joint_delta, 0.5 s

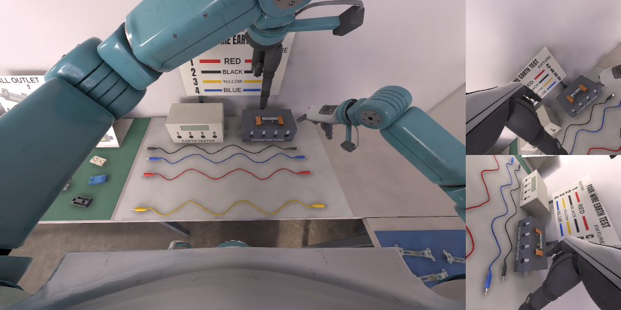R joints 38 56 -32 118 48 -68 -10, 508 -289 189, 29 -29 -91, 70 71 0, 72, tips 15 -12 123, 15 105 124, 6 44 74. L joints 95 -3 -63 94 50 -115 78, 457 -68 383, 0 0 -100, -100 0 0, 72, tips 15 12 123, 15 -105 124, 6 -44 74. Torso joints 346. Base. Head -1 56. Camera 126 -1 588, 56 -1 -83, -1 -100 0

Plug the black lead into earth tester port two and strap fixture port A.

R488486489475481525490475t500516501i500478493m500500500 L534585418554566551524475t500484501i500522493m499500500 T498 E499500
